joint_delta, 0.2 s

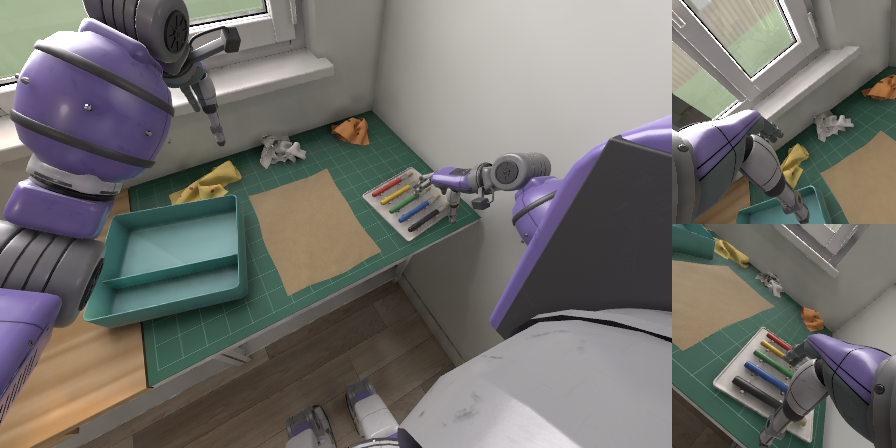R joints -4 42 20 101 58 -60 -22, 368 -426 78, 0 0 -100, 98 21 0, 96, tips 15 -12 123, 24 105 124, 6 106 125, -10 40 73. L joints 73 7 -43 85 21 -97 42, 581 11 306, 0 0 -100, -100 0 0, 96, tips 15 12 123, 21 -106 124, 4 -106 125, -13 -107 122. Torso joints 518. Base. Head -23 56. Camera 93 -28 601, 51 -22 -83, -40 -92 0

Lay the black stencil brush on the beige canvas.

Rt500500500i500500500m499500500r500499495
